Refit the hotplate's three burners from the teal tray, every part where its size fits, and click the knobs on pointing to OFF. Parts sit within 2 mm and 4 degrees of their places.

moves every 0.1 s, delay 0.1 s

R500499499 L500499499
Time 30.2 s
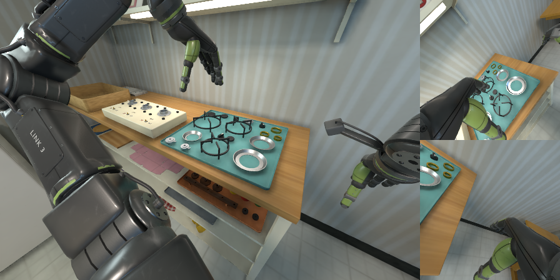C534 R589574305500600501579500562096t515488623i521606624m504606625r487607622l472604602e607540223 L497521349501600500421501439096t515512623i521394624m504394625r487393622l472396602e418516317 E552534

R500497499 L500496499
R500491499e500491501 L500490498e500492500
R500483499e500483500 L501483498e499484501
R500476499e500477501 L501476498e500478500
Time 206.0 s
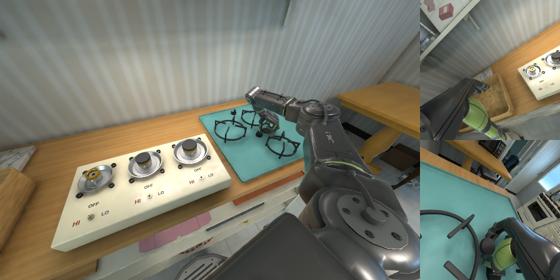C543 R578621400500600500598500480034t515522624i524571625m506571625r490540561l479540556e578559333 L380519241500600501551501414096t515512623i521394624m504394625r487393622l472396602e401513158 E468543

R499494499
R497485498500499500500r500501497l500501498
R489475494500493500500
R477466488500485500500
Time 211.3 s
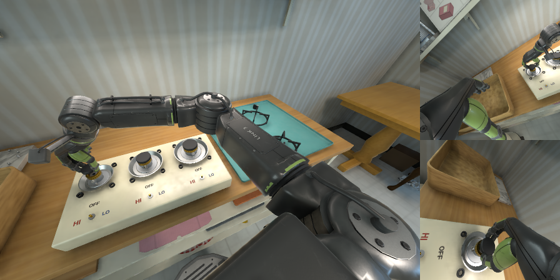C543 R404591317500600500401500514034t515522624i524571625m506571625r490543556l478542551e503550329 L381519241500600501551501414096t515512623i521394624m504394625r487393622l472396602e402513158 E468543

R501505500501499502500
R501505500
R501504499
R501504499
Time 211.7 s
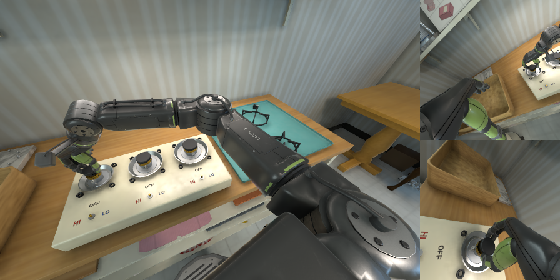C543 R404594317498600501401498514034t515522624i524571625m506571625r490543556l478542551e504551330 L381519241500600501551501414096t515512623i521394624m504394625r487393622l472396602e402513158 E468543

R501504499
R501503499
R502502499
R502501500
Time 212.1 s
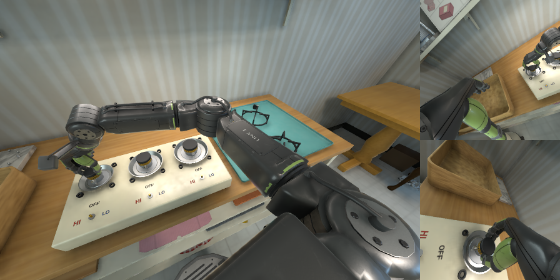C543 R403596317498600501401498513034t515522624i524571625m506571625r490543556l478542551e504553330 L381519241500600501551501414096t515512623i521394624m504394625r487393622l472396602e402513158 E468543

hold
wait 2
Rt500508499i500495499m500496499
Rt500500501i500500501m500499500
Rt500498500i500502500m500502500
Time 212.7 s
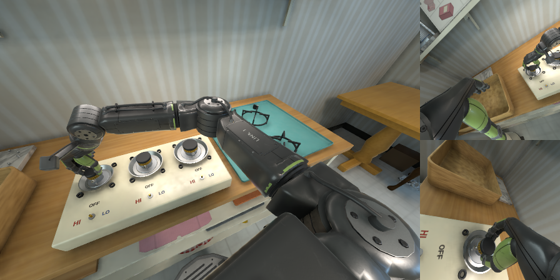C543 R404596317498600501401498513035t515521624i524571625m506571625r490543556l478542551e504553330 L380519241500600501551501414096t515512623i521394624m504394625r487393622l472396602e402513158 E468543

Rt500497500i500504500m500504500
Rm500504500
hold
Ri500502500m500502500r500498504l500498503
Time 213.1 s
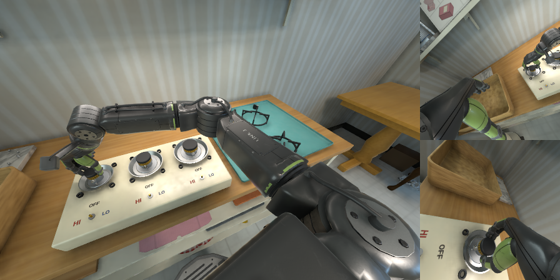C543 R404596317498600501401498513041t515518624i524575625m506575625r490543556l478542551e504553330 L380519241500600501551501414096t515512623i521394624m504394625r487393622l472396602e402513158 E468543

Rl500499503
Rr500498507l501498506
Rr500499505l500500504
Rr500499504
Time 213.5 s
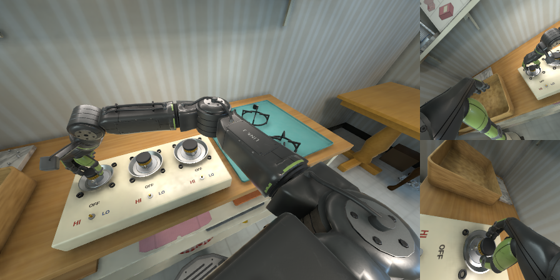C543 R404596317498600501401498513043t515518624i524576625m506576625r490541561l478540555e504553330 L381519241500600501551501414096t515512623i521394624m504394625r487393622l472396602e402513158 E468543

Rr500500502l500500502
Rr500500502
R503494500t500498500i499502500m500502500r500500502
R505487502l501500501
R516482510500501500500m500501500e513488507
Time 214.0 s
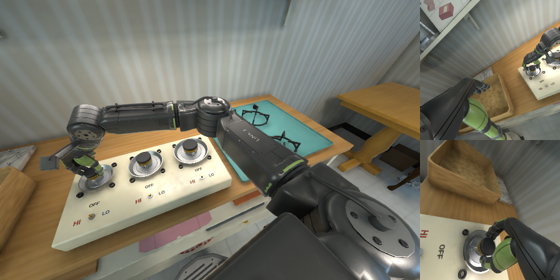C543 R404595317498600501401498513044t515518624i524576625m506577625r490540565l478540558e504553330 L381519241500600501551501414096t515512623i521394624m504394625r487393622l472396602e402513158 E468543

R533482523500502500500l500499501e531490516
R547485533500503500500l500499501e543493520
R554488537499503500500
R555492537499503499500
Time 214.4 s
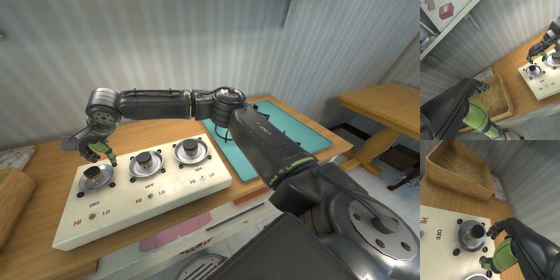C543 R416588326498600501401498516047t515516624i523578625m506578625r490540566l478539559e517548336 L381518241500600501551501414096t515512623i521394624m504394625r487393622l472396602e403513159 E468543

R555493538500503499500
R555495538500503499500e552502508
R555496538499503499500e551501504
R555496539499503500500e549502500
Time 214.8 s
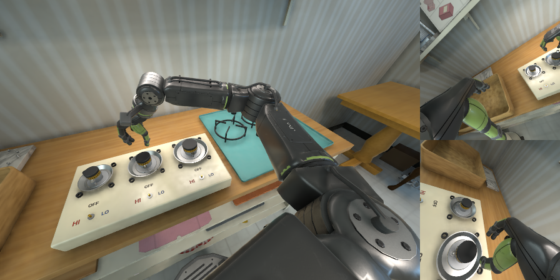C543 R440586343499600501402499521047t515516624i523578625m506578625r490540566l478539559e540550341 L380519241500600501551501414096t515512623i521394624m504394625r487393622l472396602e402514158 E468543

R556499539500503500500e549503496
R556498538500503500500
R555497538500503499500
R555499539500503499500
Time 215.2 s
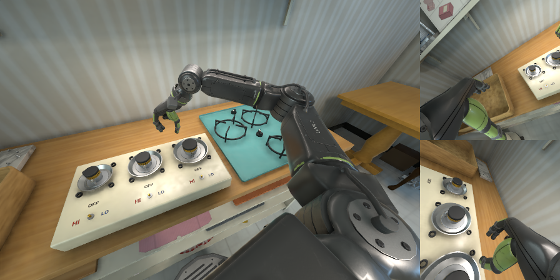C543 R464584360498600501403498525047t515516624i523578625m506578625r490540566l479539559e561550339 L380518241500600501551501414096t515512623i521394624m504394625r487393622l472396602e402513158 E468543

R555501539499503499500
R554503538499503499500e529501489
R554504538500503500500
R555506538500503500500
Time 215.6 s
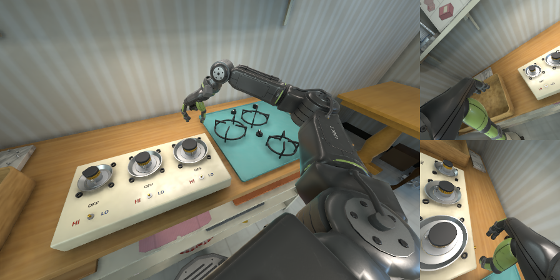C543 R485585375499600500404499529047t515516624i523578625m506578625r490540566l478539559e576552335 L380518241500600501551501414096t515512623i521394624m504394625r487393622l472396602e402513158 E468543

R554508537500503499500
R553509538501503499500
R553511537500503499500
R549512534500503500500
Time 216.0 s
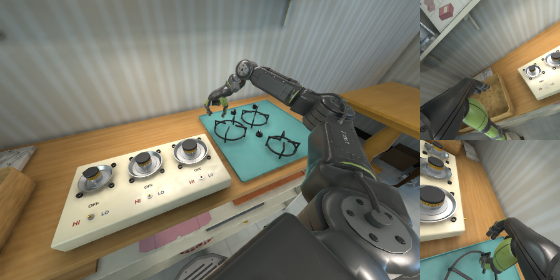C543 R512589393500600500406500534047t515516624i523578625m506578625r490540566l478539559e583555331 L380518241500600501551501414096t515512623i521394624m504394625r487393622l472396602e401514158 E468543

R541513529e497502502
R529512521501502499500e496501502
R516510511e497502502
R507507504e499501501
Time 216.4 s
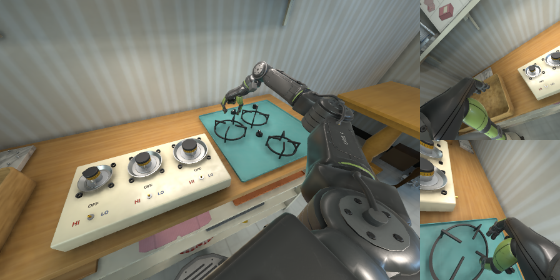C543 R530595406500600500407500538047t515516624i523578625m506578625r490540566l479539559e582556332 L380518241500600501551501414096t515512623i521394624m504394625r487393622l472396602e401513158 E468543

hold
R500499500500500500500
hold
R500499499
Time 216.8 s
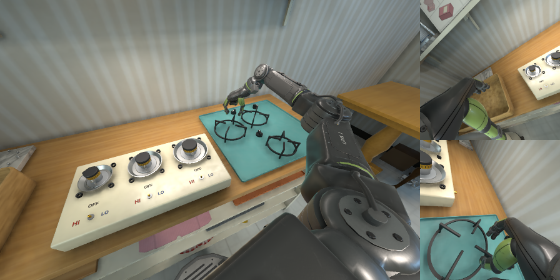C543 R532597408500600500408500538047t515516624i523578625m506578625r490540566l478539559e582557332 L380518241500600501551501414096t515512623i521394624m504394625r487393622l472396602e401513158 E468543

hold
R501500499t500506500i500494500m500494500
R500507498500500501500t500512500i500488500m500488500
R500515497501499502500t500512500i500488500m500488500
R500517498t500502500i500499500m500499500
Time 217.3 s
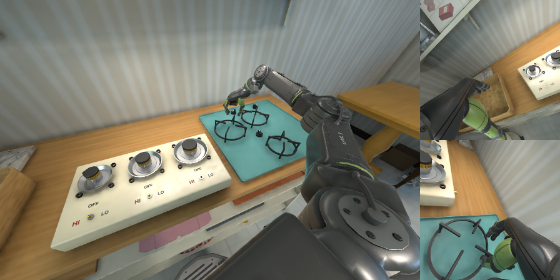C543 R532599407500600500407500538037t515521624i523573626m506573625r490540566l479539559e582557332 L380518241500600501551501414096t515512623i521394624m504394625r487393622l472396602e402513158 E468543

R500516499t501507498i500496499m500496499r500500499l500500499
R499512499t500500499i500498500m500498500r500500501l501500500
R499508499t501507499i500494499m500494499r500500499l500500499
R500504499t501511498i499493499m500494498r500500497l501500497
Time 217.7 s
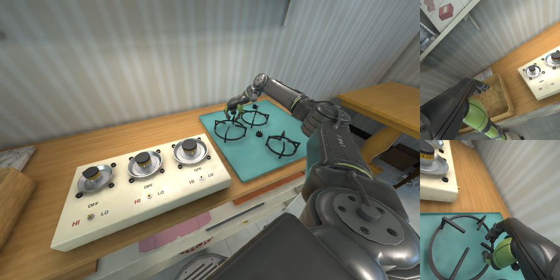C543 R532606407498600501407498537022t515529623i523566625m506566625r490540565l479539559e583560331 L380518241500600501551501414096t515512623i521394624m504394625r487393622l472396602e401513158 E468543

R500503499t500499501i500499500m500499500r500501500l500500501
Rt500503499i500497499m500497499r500501500l501500500
Rt499494502i501503501m500503502r500500502l500500502
Rm500502501
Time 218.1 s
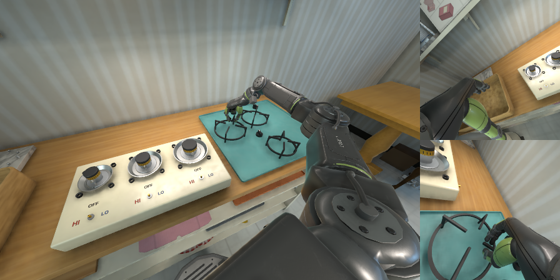C543 R532608407498600501407498537015t516532623i523562625m506562624r490541565l479539559e583561331 L380518241500600501551501414096t515512623i521394624m504394625r487393622l472396602e401513158 E468543

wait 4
R500499499
R499499499
hold
hold
hold
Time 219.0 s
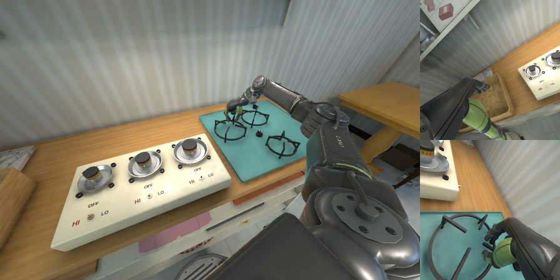C543 R531608407498600501407498537020t515529625i524564625m506564625r490540566l479539559e583561331 L380518241500600501551501414096t515512623i521394624m504394625r487393622l472396602e402513158 E468543

R500499499t500506500i500495500m500495500
hold
Rt500506500i500494500m500495500
Rt500505500i500494500m500495500
Rt500505500i500494500m500495500
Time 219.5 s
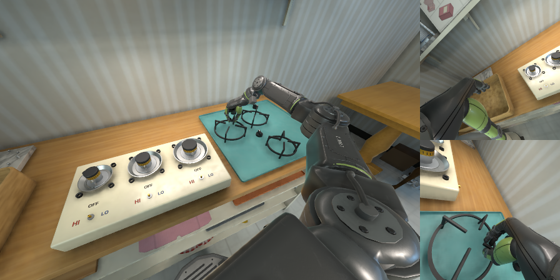C543 R531608407498600501407498537009t515535625i524558626m506559625r490540566l479539559e583561331 L380518241500600501551501414096t515512623i521394624m504394625r487393622l472396602e401513158 E468543

Rt500505500i500494500m500495500
Rt500500499i500498500m500494500
Rt501513495i498493497m499494497
Rt504535482i495483491m498485490r500501498l500500498
